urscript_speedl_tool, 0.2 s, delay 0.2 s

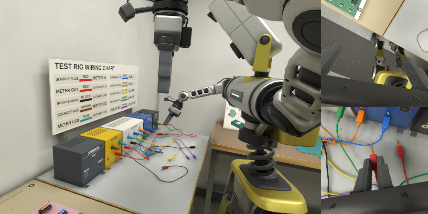R 58 343 1174, -49 87 -7, -15 0 99, 11. L 12 30 394, 0 100 0, 7 0 100, 110. Base. Camera 453, 1 20 98, 100 -6 0

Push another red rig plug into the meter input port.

speedl(in_tool([-0.039, -0.217, -0.017, -0.11, -0.01, 0.21]), a=5) # right
rq_move(255) # right
speedl(in_tool([0.000, 0.000, 0.000, 0.00, 0.00, 0.00]), a=5) # left
rq_move(0) # left
set_base([0.000, 0.000, 0.00])
